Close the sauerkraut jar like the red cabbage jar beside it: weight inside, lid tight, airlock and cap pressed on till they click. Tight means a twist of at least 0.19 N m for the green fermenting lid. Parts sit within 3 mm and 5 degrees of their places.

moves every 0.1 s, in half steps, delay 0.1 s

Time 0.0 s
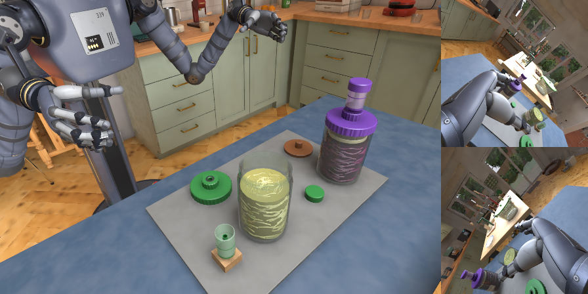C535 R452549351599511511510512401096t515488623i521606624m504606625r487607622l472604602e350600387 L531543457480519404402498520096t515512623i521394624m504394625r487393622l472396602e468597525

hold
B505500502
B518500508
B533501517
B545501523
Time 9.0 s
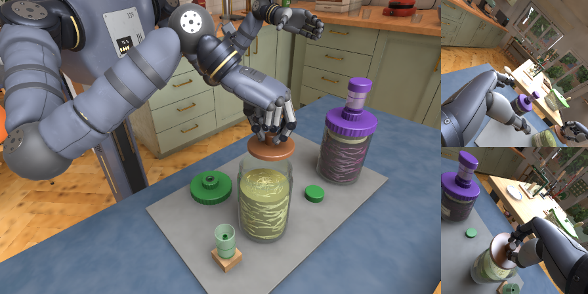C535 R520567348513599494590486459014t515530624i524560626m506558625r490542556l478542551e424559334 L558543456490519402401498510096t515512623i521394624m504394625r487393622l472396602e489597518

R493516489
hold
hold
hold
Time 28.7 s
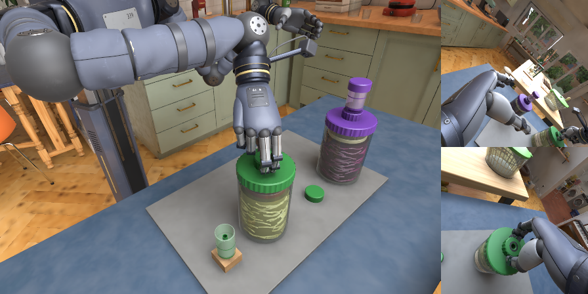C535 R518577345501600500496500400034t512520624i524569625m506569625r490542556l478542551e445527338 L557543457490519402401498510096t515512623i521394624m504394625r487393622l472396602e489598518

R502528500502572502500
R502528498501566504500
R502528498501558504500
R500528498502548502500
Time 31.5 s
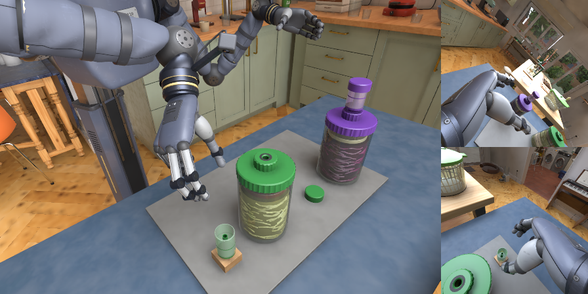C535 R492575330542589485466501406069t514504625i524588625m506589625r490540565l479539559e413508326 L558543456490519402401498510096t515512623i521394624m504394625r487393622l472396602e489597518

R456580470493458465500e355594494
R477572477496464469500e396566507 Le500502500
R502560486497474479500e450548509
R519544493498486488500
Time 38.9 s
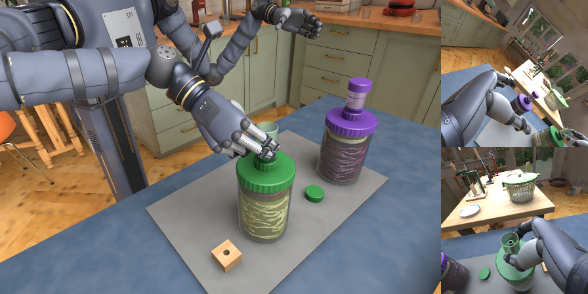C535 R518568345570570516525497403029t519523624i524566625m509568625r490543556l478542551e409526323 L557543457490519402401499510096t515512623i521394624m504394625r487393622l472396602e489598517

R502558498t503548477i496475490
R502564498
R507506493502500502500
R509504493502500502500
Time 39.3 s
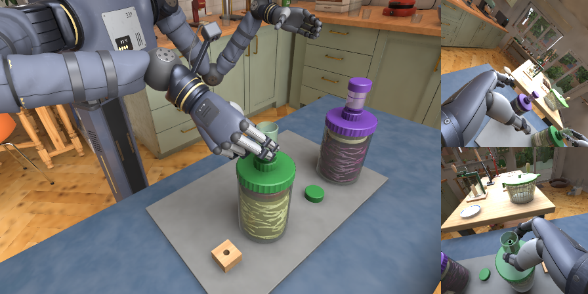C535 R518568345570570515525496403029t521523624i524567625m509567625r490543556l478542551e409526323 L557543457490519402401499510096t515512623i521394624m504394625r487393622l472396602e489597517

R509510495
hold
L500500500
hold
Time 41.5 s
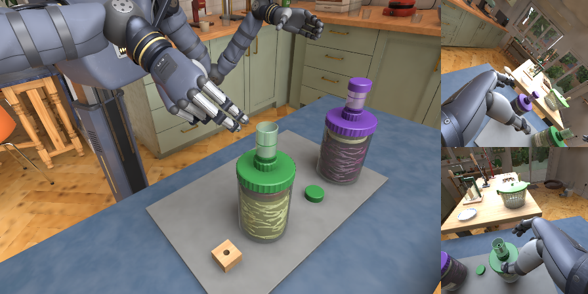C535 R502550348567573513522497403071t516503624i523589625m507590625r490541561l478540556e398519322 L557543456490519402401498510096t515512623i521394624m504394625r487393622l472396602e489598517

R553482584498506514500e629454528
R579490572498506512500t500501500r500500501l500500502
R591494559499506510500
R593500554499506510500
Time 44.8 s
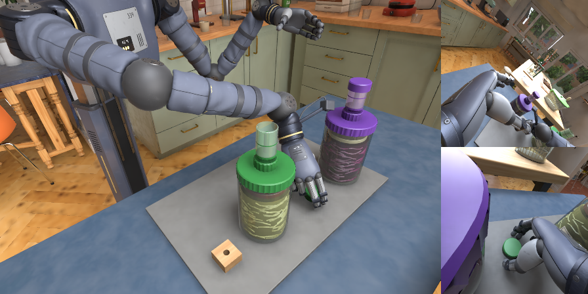C535 R553619365531595500501500400053t515511625i523579625m506580625r490540566l478540559e466546365 L558543456490519402401498510096t515512623i521394624m504394625r487393622l472396602e489598517

Rt500504500i500495500m500495500
Rt500504500i500495500m500496500
Rt500504500i500495500m500496500
Rt500505500i500495500m500496500
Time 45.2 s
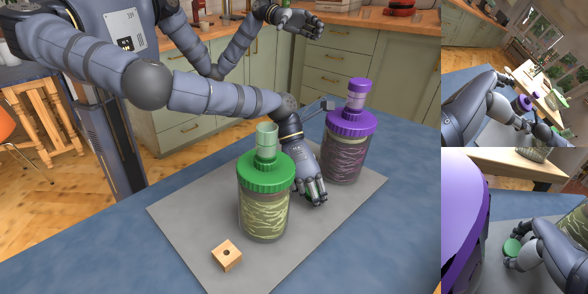C535 R553620365531595500501500400043t515516625i523573625m506574625r490540566l478540559e466546365 L558543456490519402401498510096t515512623i521394624m504394625r487393622l472396602e489598517

Rt500501500i500499500m500501500
Rt500510498i500496499m500497499r500500499
R500494500t501518496i499492498m500493498r500500497l501500498
R500474500t502524494i499488497m500489496
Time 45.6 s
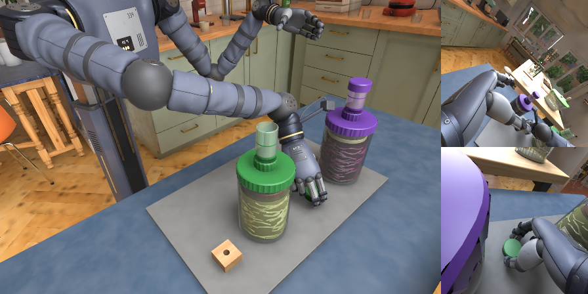C535 R553619365531595500501500400039t515518624i524571626m506573625r490540565l478540559e466546365 L558543456490519402401498510096t515512623i521394624m504394625r487393622l472396602e489598517

R500450500500498500500t502522495r500500497l501501497e498464484
R500426500500492500500t502523495i498487497m500487496r500500497e496448473
R498408500500486500500i498487497r500500497l500500498e485442462
R498400498502484500500m499488497r500500497l500500498e483444461
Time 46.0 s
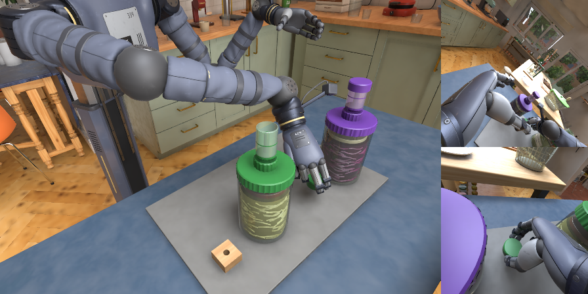C535 R553607365531595501505499400037t515519624i524571625m507572625r490540562l479540556e466539362 L558544456490519402401498510096t515512623i521394624m504394625r487393622l472396602e489597517

R500396498502482500500e484440467
R500396500500482500500r500501497l500501498e482442471
R500396500500482500500e479442475
R500398500500482500500
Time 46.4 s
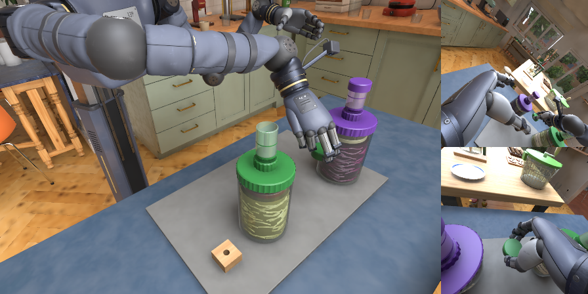C535 R553585365531595505518500402037t515519624i524570625m506572625r490541558l478541553e461526354 L558543456490519402401498510096t515512623i521394624m504394625r487393622l472396602e489597517

R498398500500482500500r500501498l500501498
R496396497500482500500
R491398493500482502500e476448484
R480402487500482500500r499501499e469446479
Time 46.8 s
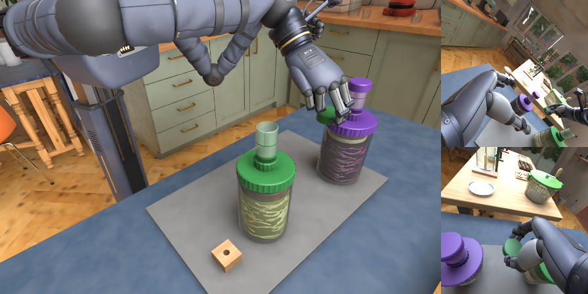C535 R552562364530595509531500405037t515519624i524570625m506572625r490542556l478542551e457515350 L558543456490519402401498510096t515512623i521394624m504394625r487393622l472396602e489597517

R468406481500482500500
R450422471500482500500
R435440460502482500500
R422464453502482500500
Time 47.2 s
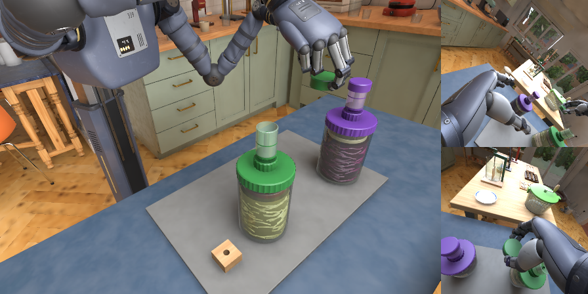C535 R544544359528595513544499410037t515519624i524570625m506572625r490542556l478542551e447506343 L558543456490519402401498510096t515512623i521394624m504394625r487393622l472396602e489597517

R414486449500482500500
R412502449500482500500e402510448
R418514452500484500500
R440534465500486502500
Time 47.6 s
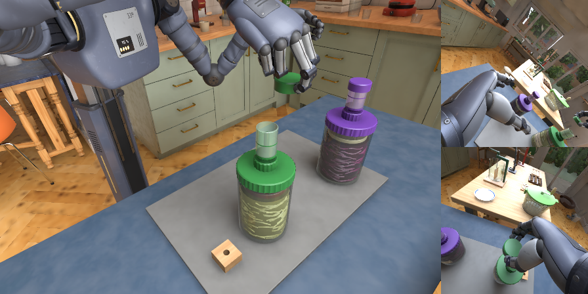C535 R525541349527595517555499417037t515519624i524570625m506572625r490542556l478542551e427507331 L558543456490519402401498510096t515512623i521394624m504394625r487393622l472396602e489597517

R466552481502486502500
R489552492502490502500
R500542498500494500500
R502524500
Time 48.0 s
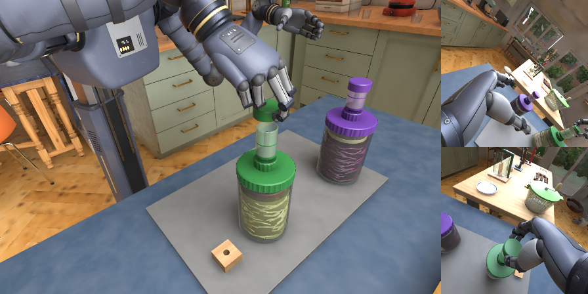C535 R519551345524595519562500422037t515519624i524570625m506572625r490542556l478542551e416513326 L558543456490519402401498510096t515512623i521394624m504394625r487393622l472396602e489597517

hold
hold
hold
R502506502496500499500
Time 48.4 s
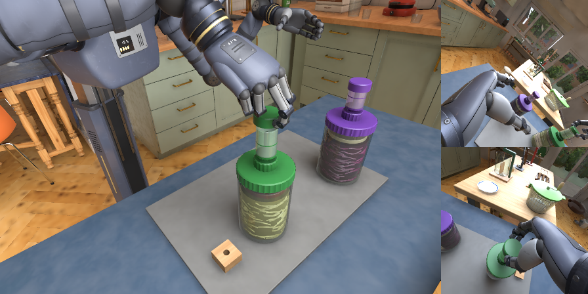C535 R519553345525595519563500422037t515519624i524570625m506572625r490542556l478542551e416514325 L558543456490519402401498510096t515512623i521394624m504394625r487393622l472396602e489597517

R502514502492500499500
R502520502
R500520502
R500518500
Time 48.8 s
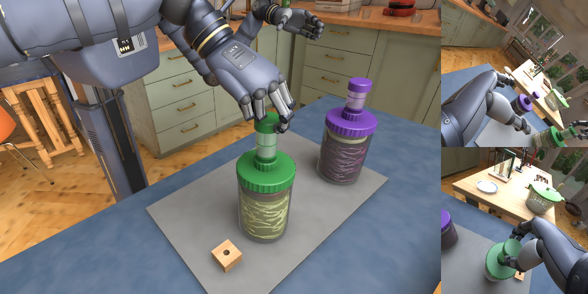C535 R519556345525595516563497422037t515519624i524570625m506572625r490542556l478542551e416515325 L558543456490519402401498510096t515512623i521394624m504394625r487393622l472396602e489597517

R500516500
Re498496500
hold
R500502500
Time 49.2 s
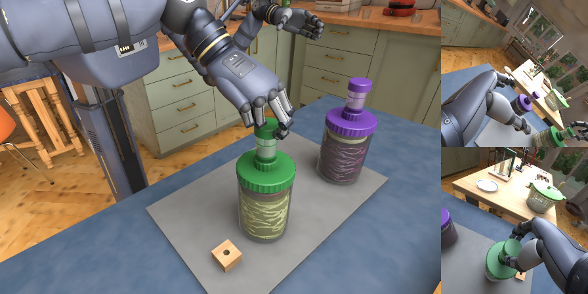C535 R519558345525595516563497422037t515519624i524570625m506572625r490542556l478542551e416516325 L558543456490519402401498510096t515512623i521394624m504394625r487393622l472396602e489597517

R500502500
Rt502518497i499490498m500491497
R500500500t500506499i500497499m500497499
Rt500499500i500501500m500501500
R500498500t500498500i500502500m500502500
R500496500t500497500i500503500m500503500
R502490500495500505500t500497500i500504500m500504500
R502486500492500511500t500497500i500506500m500505500r500500503l501498503
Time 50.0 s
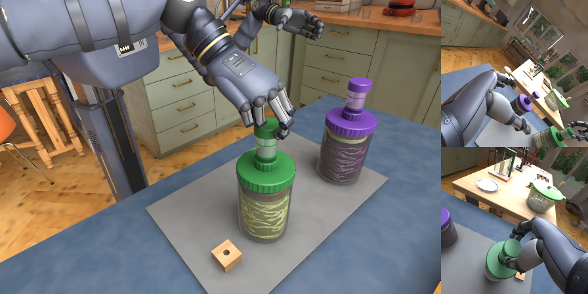C535 R519558345525595516563497422043t515516624i524573625m506574625r490542556l478542551e416515325 L558543456490519402401498510096t515512623i521394624m504394625r487393622l472396602e489597517

R504484503489500519500t500499500r500499503l500499503
R502484502484502524500t500501500r500498507l501498505
R501484504484500524500r500500504l500499503
R499488504487500520500r500500503
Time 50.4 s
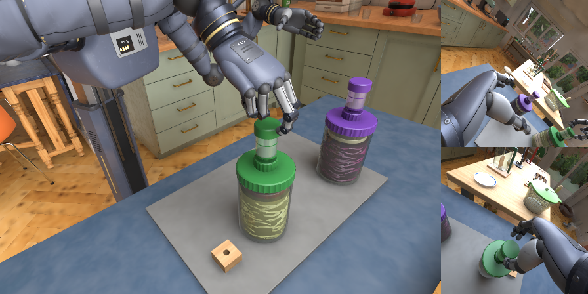C535 R519555345513599508563498422050t515514624i524578625m506579625r490541560l478540555e423511328 L558543456490519402401498510096t515512623i521394624m504394625r487393622l472396602e489597517

R498492502492500513500r500500502l500500502
Rr500500502
Rr500500502
Rr500500502l501500501
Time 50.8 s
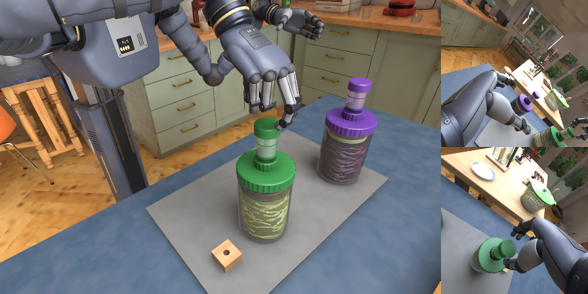C535 R518553345502600502563500422049t515515624i524579625m506579625r490541563l478540558e427508330 L558543456490519402401498510096t515512623i521394624m504394625r487393622l472396602e489597517

Rt500504500i500496500m500496500r500499502l501499502
Rt500512500i500488500m500488500
Rt500512500i500488500
R500500500t500511500i500488500m501488500
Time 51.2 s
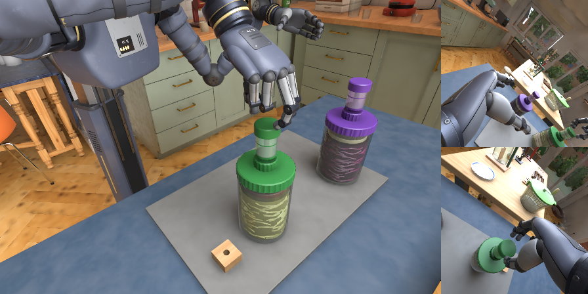C535 R518553345502600502563500422040t515519624i524574625m506574625r490540566l479539560e427508330 L558543456490519402401498510096t515512623i521394624m504394625r487393622l472396602e489597517

Rt500503500i500494500m501495500
Rt500503500i500496500m500496500
Rt499500500m500499500
Rt500506498i499496499m500496499r500500499l500501499
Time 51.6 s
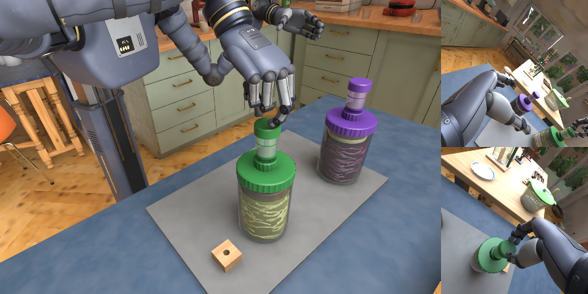C535 R518553345502600502563500422020t515528624i524563626m506563625r490540566l479539560e427508330 L558543456490519402401498510096t515512623i521394624m504394625r487393622l472396602e489597517

R500500500t500503500i499500500m500499500r500501500l500501500
R500504500t501506499i499497499m500497499r500500499l500500499
R500510500t500498501i500502501m500501501r500500501l501500500
R500512500t500499500
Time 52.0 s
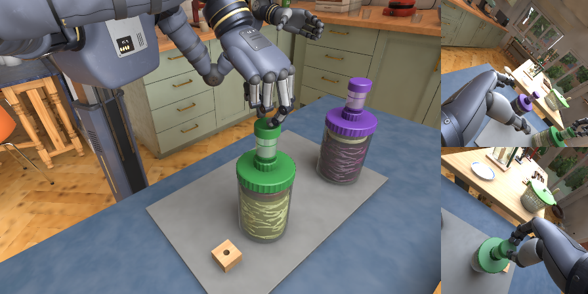C535 R519554345502600502563500422012t515533624i523560625m506561625r490540565l479539559e427508330 L558543456490519402401498510096t515512623i521394624m504394625r487393622l472396602e489597517

R500512500l500500501
R500516500i501502500
R500520500t499498501
R500524498m500502501
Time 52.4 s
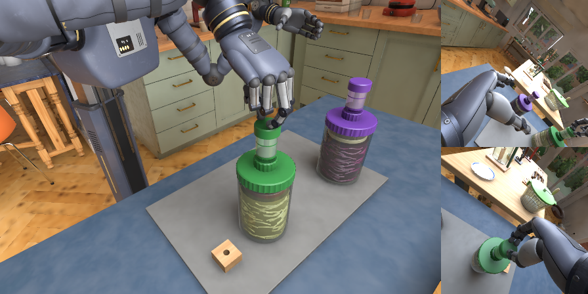C535 R519555345503600502563499422013t515532624i523561625m506561625r490540566l478539560e427509330 L557543456490519402401498510096t515512623i521394624m504394625r487393622l472396602e489597517

R500528498m500503501
R500532498
R500538498t499497501i500501500
R500542498t499496501
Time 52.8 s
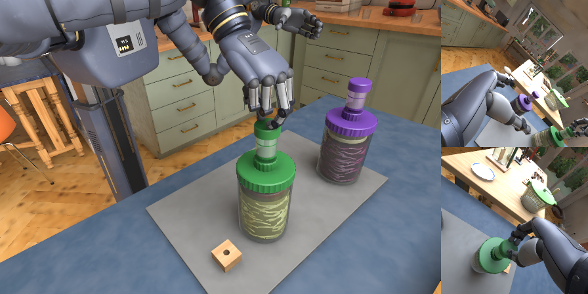C535 R518555345504600502563499422014t515533624i524563625m506562625r490540566l478539560e427509330 L557543457490519402401499510096t515512623i521394624m504394625r487393622l472396602e489597517

R503548496
R503552496t499495502e500512498
R501556496t500498501m500501501e500512498
R509506493500500502500t501506499i499496499m500497499r500500498l501500498e502502500
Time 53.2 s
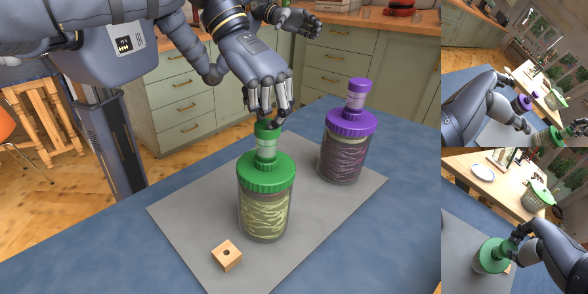C535 R518555346505600502563498422014t515534623i524563625m506562624r490540566l478539560e427509330 L557543457490519402401499510096t515512623i521394624m504394625r487393622l472396602e489597517

R509506493t501513496i499492498m500493498r500500497l501500497
Rt502516494i499491497m500492497
R496506499500500500500i499494498m500494498r500500497l501500497
R496504501t501506498i499496499r500500497
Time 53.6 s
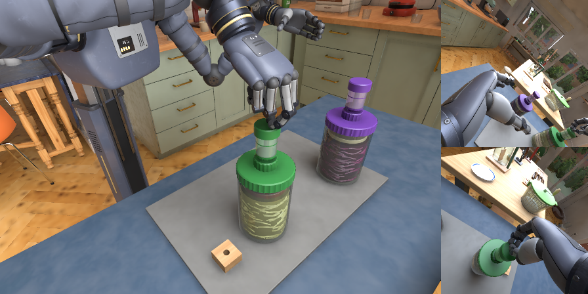C535 R520556345504600502563499422000t516546620i523557623m506556622r490540564l479539557e427510330 L558544456490519402401498510096t515512623i521394624m504394625r487393622l472396602e489597517

Rt500503499l501500498
R500500500t499484505i501506502m500507503r500501503l500500503
R500492500i501508503
R498486500t499487504i502509503
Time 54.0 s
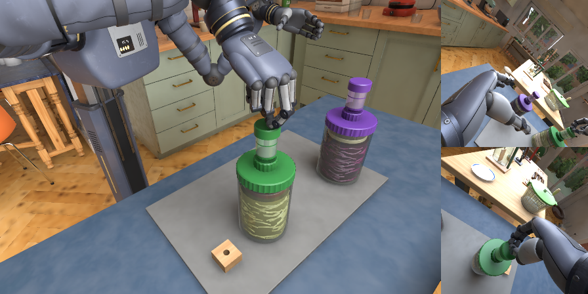C535 R520555345504600502563499422002t516540622i523558624m506557623r490540563l479539557e427510330 L558543456490519402401498510096t515512623i521394624m504394625r487393622l472396602e489597517

R498488500i501504501m500503501r500500502l500500502
Ri500499499
hold
hold
R500476500502502498500t500494500i500505500m500506500
